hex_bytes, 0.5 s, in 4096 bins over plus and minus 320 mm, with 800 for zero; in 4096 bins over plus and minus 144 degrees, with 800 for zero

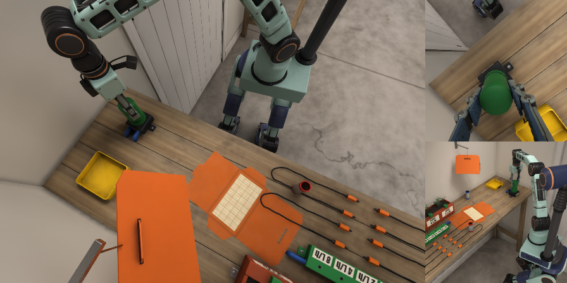R -285 553 321, 0 100 0, 63 0 -77, 50. Base. Camera 668, -3 94 34, 100 3 0

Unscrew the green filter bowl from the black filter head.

7FF8057F58057FE47EB2A800800800
